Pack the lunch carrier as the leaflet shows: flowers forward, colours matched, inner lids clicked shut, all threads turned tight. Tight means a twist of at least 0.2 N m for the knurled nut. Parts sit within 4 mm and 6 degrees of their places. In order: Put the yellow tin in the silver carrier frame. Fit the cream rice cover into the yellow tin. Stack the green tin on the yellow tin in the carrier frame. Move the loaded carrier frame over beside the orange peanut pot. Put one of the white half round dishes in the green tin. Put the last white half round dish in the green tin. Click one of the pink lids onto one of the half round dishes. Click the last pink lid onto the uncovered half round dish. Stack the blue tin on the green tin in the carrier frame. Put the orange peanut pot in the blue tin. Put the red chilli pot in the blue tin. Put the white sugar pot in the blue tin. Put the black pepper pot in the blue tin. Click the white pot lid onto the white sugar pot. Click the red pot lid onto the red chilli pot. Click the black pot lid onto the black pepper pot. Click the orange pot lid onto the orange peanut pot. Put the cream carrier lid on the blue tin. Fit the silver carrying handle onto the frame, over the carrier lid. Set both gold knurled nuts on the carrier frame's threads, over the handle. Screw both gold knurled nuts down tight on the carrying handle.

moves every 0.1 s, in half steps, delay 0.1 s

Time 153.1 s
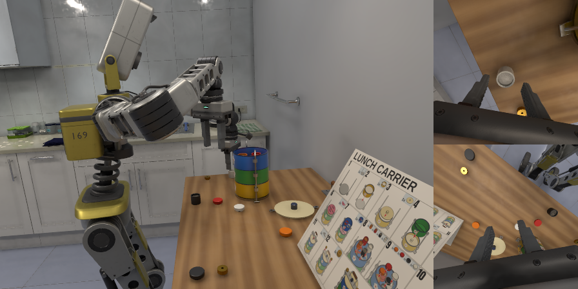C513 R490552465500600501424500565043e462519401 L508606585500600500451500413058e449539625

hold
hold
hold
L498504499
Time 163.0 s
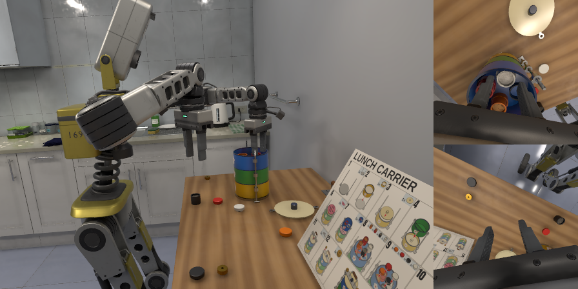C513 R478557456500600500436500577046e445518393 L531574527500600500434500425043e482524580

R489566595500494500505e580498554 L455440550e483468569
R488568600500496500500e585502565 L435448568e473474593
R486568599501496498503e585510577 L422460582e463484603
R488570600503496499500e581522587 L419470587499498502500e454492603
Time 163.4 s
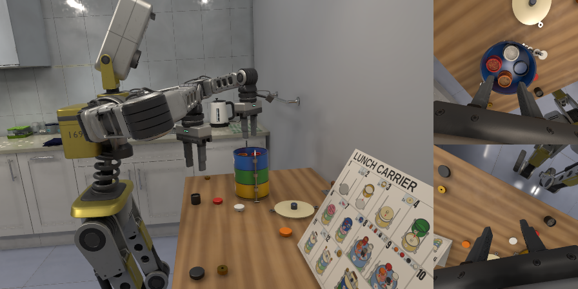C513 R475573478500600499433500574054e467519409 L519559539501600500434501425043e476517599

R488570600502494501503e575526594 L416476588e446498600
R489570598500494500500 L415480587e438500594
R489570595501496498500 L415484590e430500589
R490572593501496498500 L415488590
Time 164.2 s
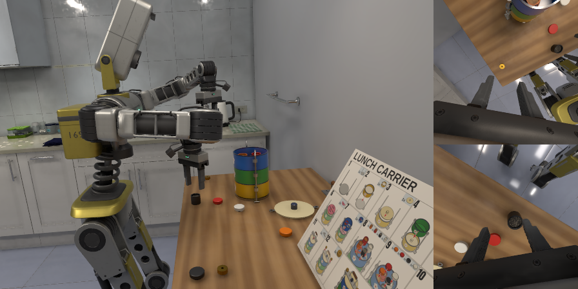C513 R470601515500600499429500570060e486533446 L485552575501600500435500424043e448518633

R500522507 L446498557
R500510500 L464500537
L482500519
L493500508501500503500
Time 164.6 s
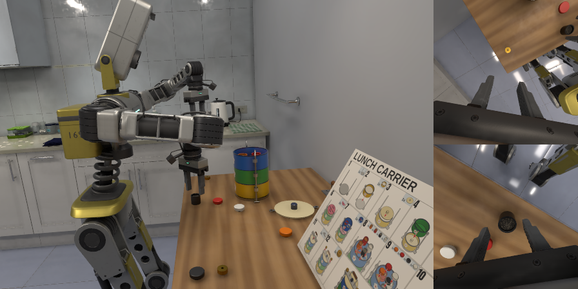C513 R470606519500600500429500570060e486537450 L473551588501600500435500424043e431521642

hold
hold
hold
R498504503499498502500
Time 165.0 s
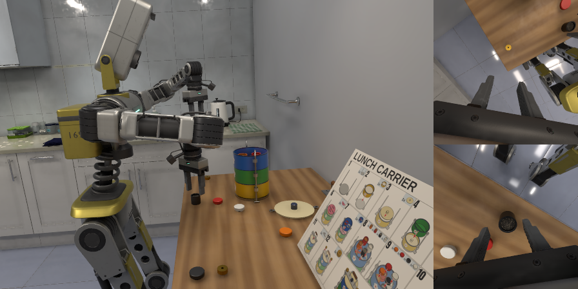C513 R470606519500600500429500570060e486537450 L472551588500600500435500424043e431521642

R497510505
R498516503
R499520502
R497520501
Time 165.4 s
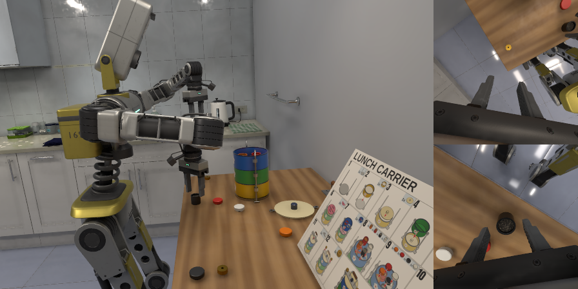C513 R470610519500600499428500569060e486539451 L472551588500600500435500424043e431521642

R498516499500500500487
R500510500
hold
hold
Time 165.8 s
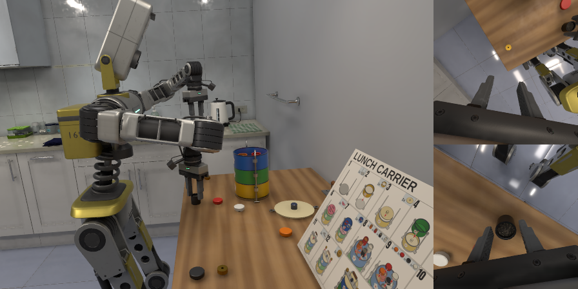C513 R469612519500600499428500570047e486540452 L472551588500600500435500424043e431521642

R500500500500500500478
hold
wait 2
R500498500
R500484500
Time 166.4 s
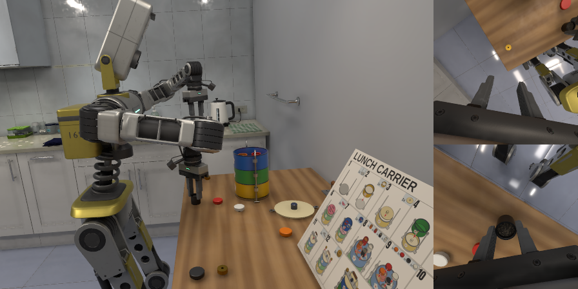C513 R469612519500600499428500570035e486540452 L472551588500600500435500424043e431521642

R502466501
R509438501
R520412502
R541394505500498500500
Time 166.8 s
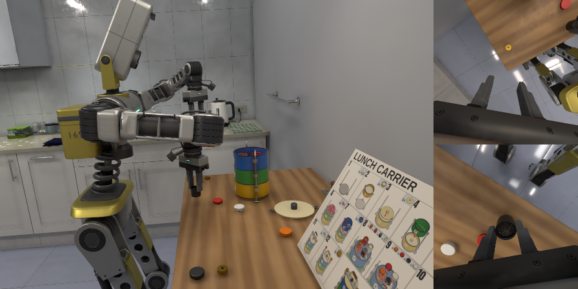C513 R471602520500600500428500569035e487536451 L472551588500600500435500424043e431521642

R562390508
R577394510500496500500
R586402511
R595408511500496500500
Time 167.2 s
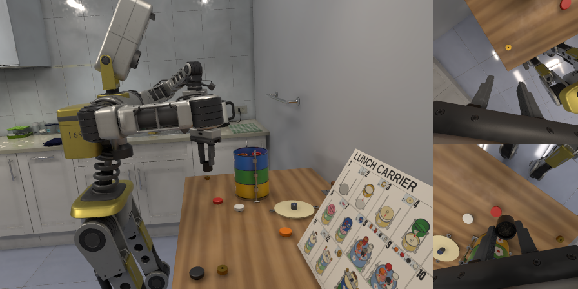C513 R485578521500600500427500568035e487524449 L472551588500600500435500424043e431521642

R601416513500496500500
R603430514501496498500
R599450514499496497500
R580486510
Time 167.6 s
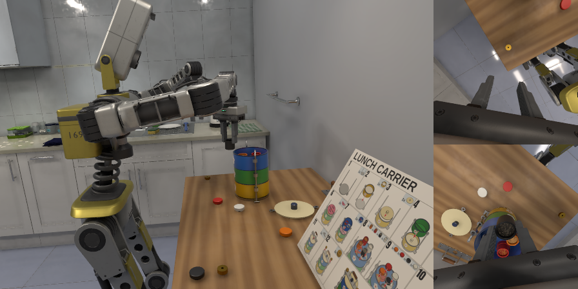C513 R509560524499600500424499565035e486515457 L472551588500600500435500424043e431521642

R557520505
R531556502501500498500
R513574501
R503566499
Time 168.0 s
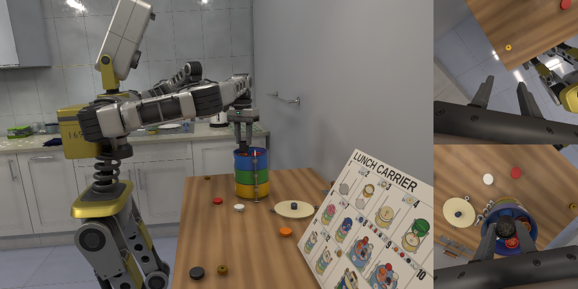C513 R517568525500600500424500565035e487517460 L472551588500600500435500424043e431521642

R500544500
R499522502
hold
hold
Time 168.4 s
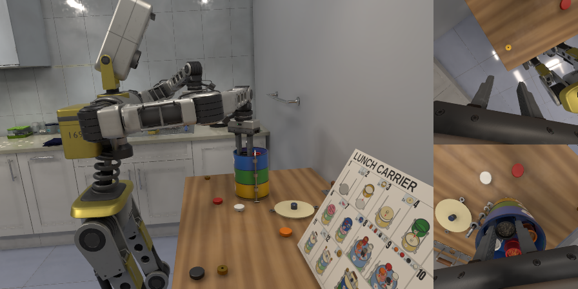C513 R517576525500600500424500565035e487523460 L472551588500600500435500424043e431521642

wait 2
R501500498
R501504498
R500508500
R500510500
R500508500
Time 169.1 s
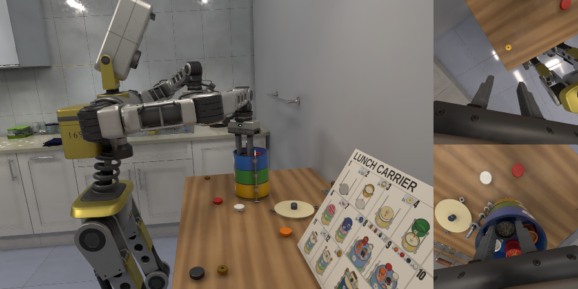C513 R517577525500600500424500565035e487523460 L472551588500600500435500424043e431521642

R500508500
R500510500
R500510500
R500508500
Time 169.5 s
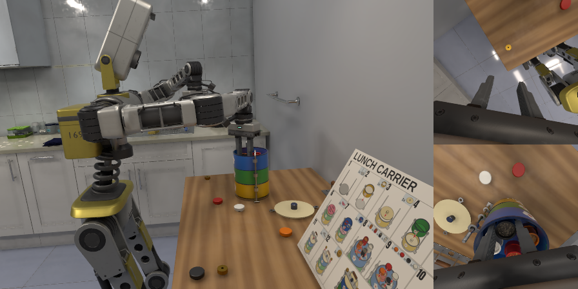C513 R517579525500600500424500565035e488524459 L472551588500600500435500424043e431521642

R500508500
R500510500
R500508500
hold
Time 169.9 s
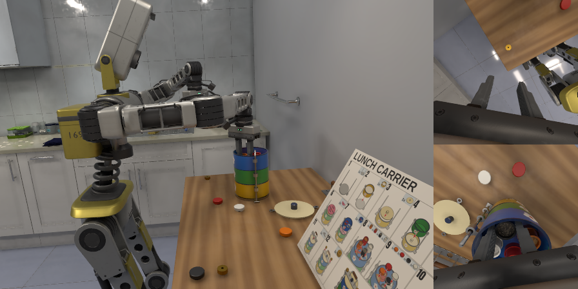C513 R517581525500600500424500565035e488525459 L472551588500600500435500424043e431521642

hold
hold
R500500500500500500510
R500500500500500500508
hold
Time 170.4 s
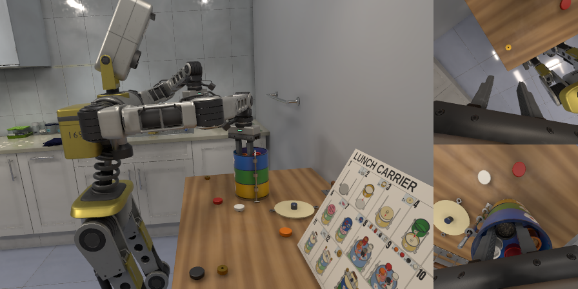C513 R517581525500600500424500565045e488525459 L472551588500600500435500424043e431521642

hold
R500492500
R500480500
R500456500
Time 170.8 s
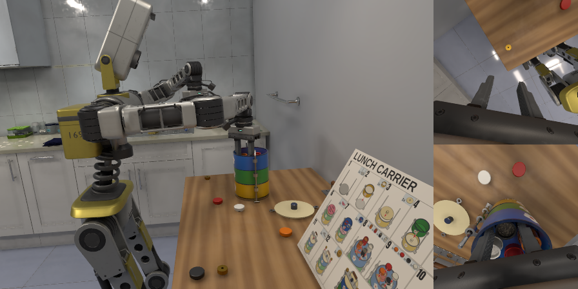C513 R517581525500600500424500565043e488525459 L472551588500600500435500424043e431521642

R498428499500498500500
R496418491500484500503
R492426479500462500500
R488446465500440500504
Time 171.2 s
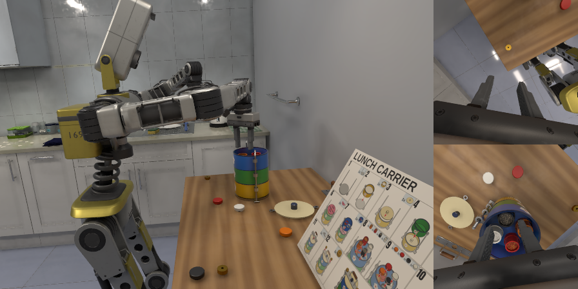C513 R517567524500600500421500561046e487519459 L472551588500600500435500424043e431521642

R487466455500422500500
R483490450499410502504
R481508449499406502500
R482532448500406500504
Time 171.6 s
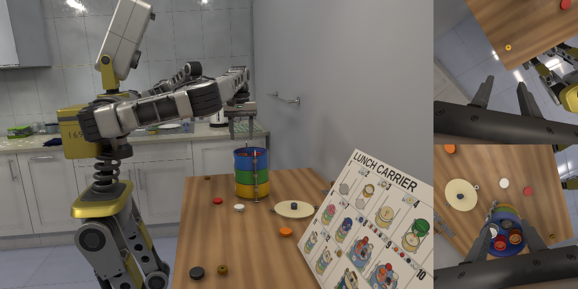C513 R514559516500600500401500511054e486516450 L472551588500600500435500424043e431521642

R484554449500406500500e490528441
R484580451500414500500
R485604459499430502500
R488620470499452502500
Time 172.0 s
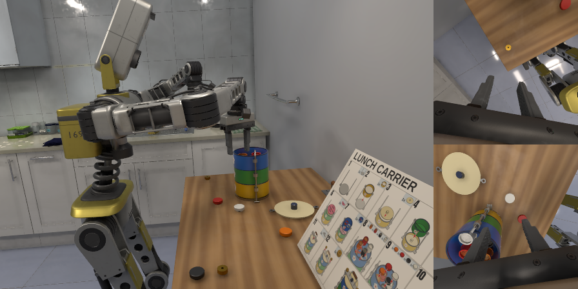C513 R510573503500600500420501440058e483526435 L472551588500600500435500424043e431521642

R495626481
R498622492500496500503
R499610497
R498584499
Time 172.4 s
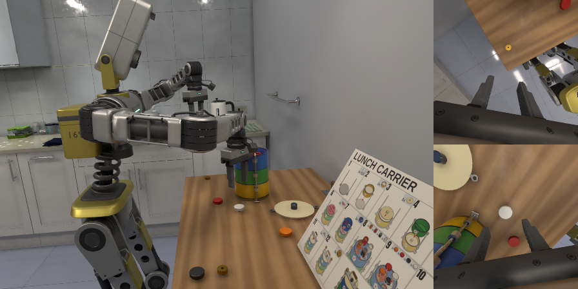C513 R508600500499600500430500428061e482538433 L472551588500600500435500424043e431521642

R500554500
R500528500
R500512500
hold
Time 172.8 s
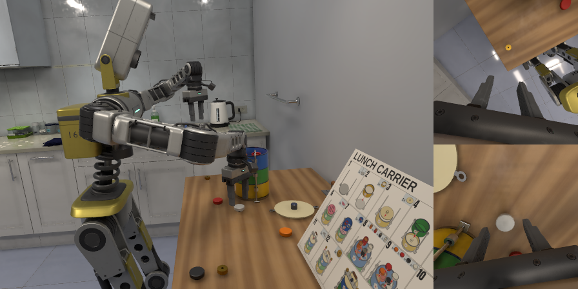C513 R508611500500600500430500429061e482542434 L472551588500600500435500424043e431521642

hold
R500502500
R502508501
R502516501
R500520500499498497500
